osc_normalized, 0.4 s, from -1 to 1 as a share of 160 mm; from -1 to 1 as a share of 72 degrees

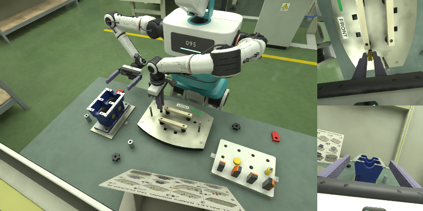R 341 -335 170, 98 13 13, 12 -99 6, 128. L 315 -83 98, 0 0 -100, 100 9 0, 19. Base. Camera 818 277 796, -53 -39 -75, -51 85 -8

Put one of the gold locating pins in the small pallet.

[0.026, 0.007, -0.207, 0.034, 0.091, -0.022, -1.00, 0.000, 0.000, 0.000, 0.000, 0.000, 0.000, 1.00, 0.000, 0.000, 0.000]
